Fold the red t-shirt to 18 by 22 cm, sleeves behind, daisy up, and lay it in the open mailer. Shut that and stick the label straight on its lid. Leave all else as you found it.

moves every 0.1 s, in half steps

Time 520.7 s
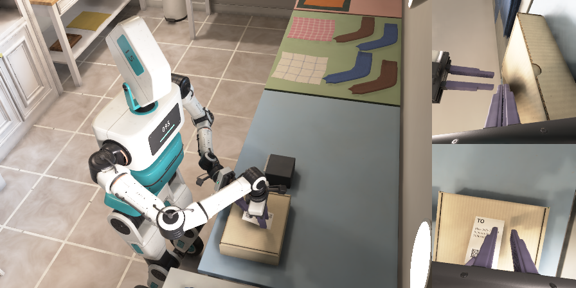C544 R524836490512599506474509404027e450774448 L508840506557522421474596508000e462830634

R510508533493500510504 L496512502500500504500
R510512529495500508500 L498510500500500504500
R507518524495500508500 L498508500
R505520518496500506500 L498506500500500502500
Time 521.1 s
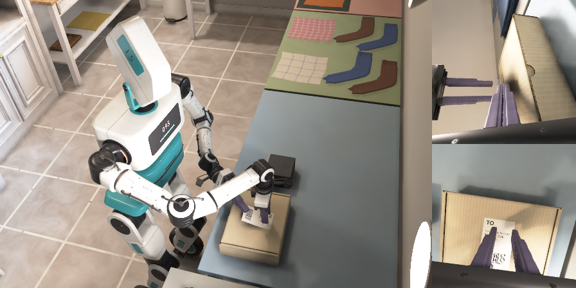C544 R525838495506600502473503404031e457773458 L508842506556523421472596508000e461830634

R503516516498500504503 L498504500
R503514510498500502500 L500504500502500502500
R502510508498500502500 L500504500
R502506504
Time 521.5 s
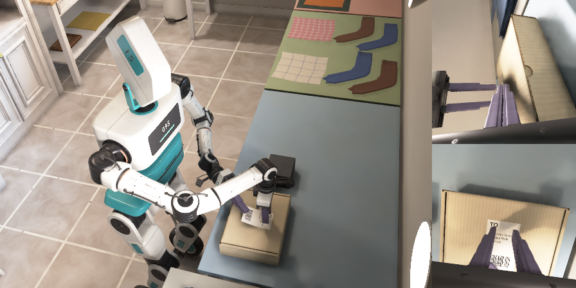C544 R526842498502600500473500404034e459774462 L507843506556525421470595509000e461830634

R500502502
hold
hold
R500508500
